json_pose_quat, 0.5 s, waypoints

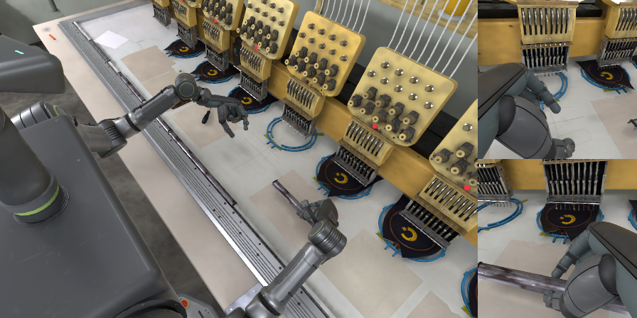R 638 -37 69, -3 63 -78, 100 -2 -6, 9, tips 18 36 148, 18 73 150, 8 52 80, -12 49 71, -25 48 64. L 629 322 172, 0 -60 -80, -100 0 0, 27, tips 18 -24 148, 18 -87 150, 7 -52 88, -12 -48 79, -26 -47 71. Camera 131 -336 975, 39 52 -76, 80 -60 0
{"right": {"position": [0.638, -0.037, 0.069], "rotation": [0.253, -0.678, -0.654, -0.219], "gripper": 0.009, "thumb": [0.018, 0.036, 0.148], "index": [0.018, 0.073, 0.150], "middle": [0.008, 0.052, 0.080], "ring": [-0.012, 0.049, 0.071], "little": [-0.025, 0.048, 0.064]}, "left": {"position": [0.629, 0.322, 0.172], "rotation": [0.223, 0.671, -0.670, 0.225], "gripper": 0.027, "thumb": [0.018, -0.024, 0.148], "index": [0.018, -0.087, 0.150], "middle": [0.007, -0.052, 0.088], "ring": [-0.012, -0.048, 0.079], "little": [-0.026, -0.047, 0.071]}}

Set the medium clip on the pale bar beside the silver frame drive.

{"right": {"position": [0.522, -0.082, 0.061], "rotation": [0.289, -0.680, -0.649, -0.180], "gripper": 0.000, "thumb": [0.019, 0.043, 0.147], "index": [0.020, 0.065, 0.148], "middle": [0.008, 0.053, 0.078], "ring": [-0.012, 0.051, 0.068], "little": [-0.025, 0.049, 0.063]}, "left": {"position": [0.630, 0.322, 0.172], "ring": [-0.012, -0.048, 0.078], "little": [-0.025, -0.046, 0.071]}}
